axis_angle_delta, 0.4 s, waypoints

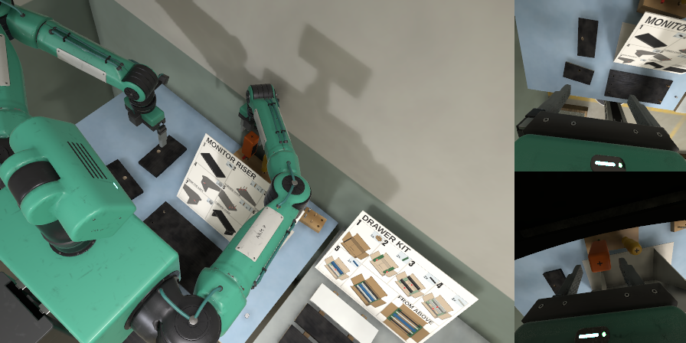R 710 65 242, 0 0 -100, -4 -100 0, 70. L 419 248 379, 0 0 -100, -1 -100 0, 110. Base. Camera 12 -323 1378, 45 21 -86, 63 -77 14

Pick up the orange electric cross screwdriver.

right position: 0.4 0.0 -8.3; rotation: 0.39 -0.16 -0.91 0.7
left position: 0.0 0.0 0.0; rotation: 1.00 -0.04 -0.02 0.1
base: 0.0 0.0 0.0
